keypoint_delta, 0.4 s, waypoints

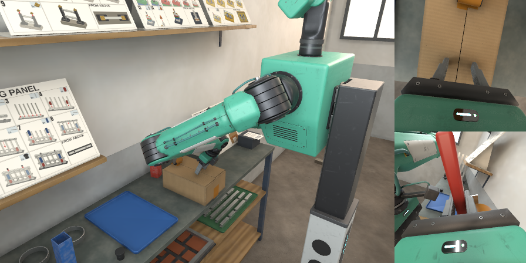R -47 525 1227, -60 0 -80, -69 -52 51, 22. L 24 700 1195, -36 90 26, 59 0 80, 53. Base. Camera 1619, 0 39 92, 100 -1 0

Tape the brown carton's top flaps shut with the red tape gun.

R503502498486490512516514489 L492489490509501509494501490 B500500500
